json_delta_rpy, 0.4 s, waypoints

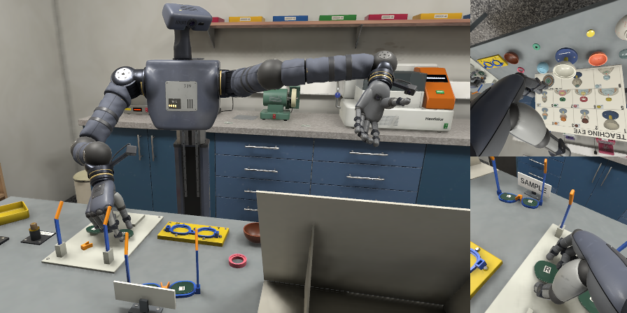R 674 -64 28, 1 42 -91, 100 -2 0, 27, tips 15 18 125, 15 76 126, 7 43 74, -10 40 66, -22 39 59. L 639 585 308, 99 -2 -15, 14 47 87, 96, tips 15 12 123, 21 -106 124, 4 -106 125, -13 -107 122, -28 -104 102. Base. Camera 1429 229 462, -96 -1 -29, -2 100 0

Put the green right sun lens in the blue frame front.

{"right": {"position": {"x": -0.1, "y": 0.1, "z": 0.3}, "grip": 0.04, "thumb": {"thumb_x": 0.1, "thumb_y": 9.2, "thumb_z": 0.1}, "index": {"index_x": 0.1, "index_y": -11.4, "index_z": 0.1}, "middle": {"middle_x": 0.0, "middle_y": -0.2, "middle_z": -0.4}, "ring": {"ring_x": 0.0, "ring_y": 0.1, "ring_z": -0.2}, "little": {"little_x": 0.2, "little_y": -0.1, "little_z": 0.0}}, "left": {"position": {"x": -0.1, "y": 0.0, "z": 0.0}}}
